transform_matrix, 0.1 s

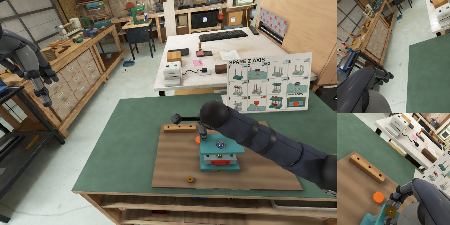R 526 -151 168, 0 0 -100, 87 -50 0, 19, tips 15 29 124, 24 63 125, 6 64 124, -10 43 56, -22 42 51. L 584 222 497, 0 0 -100, -100 0 0, 96, tips 15 12 123, 21 -106 124, 4 -106 125, -13 -107 122, -28 -104 102. Base. Camera 188 97 646, 72 -26 -64, -44 -89 -13
right matrix: 0.501 0.865 0.001 0.526 0.865 -0.501 -0.001 -0.151 0.000 0.002 -1.000 0.168; gripper: 0.019; thumb: 0.015 0.029 0.124; index: 0.024 0.063 0.125; middle: 0.006 0.064 0.124; ring: -0.010 0.043 0.056; little: -0.022 0.042 0.051
left matrix: 0.000 -1.000 0.000 0.584 -1.000 0.000 -0.001 0.222 0.001 0.000 -1.000 0.497; gripper: 0.096; thumb: 0.015 0.012 0.123; index: 0.021 -0.106 0.124; middle: 0.004 -0.106 0.125; ring: -0.013 -0.107 0.122; little: -0.028 -0.104 0.102
base: 0.000 0.000 0.000

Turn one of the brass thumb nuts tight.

right matrix: 0.106 0.994 -0.007 0.526 0.994 -0.106 -0.001 -0.151 -0.002 -0.007 -1.000 0.170; gripper: 0.024; thumb: 0.014 0.026 0.124; index: 0.024 0.066 0.125; middle: 0.006 0.068 0.124; ring: -0.010 0.041 0.056
left matrix: 0.000 -1.000 0.000 0.584 -1.000 0.000 0.000 0.222 0.000 0.000 -1.000 0.497
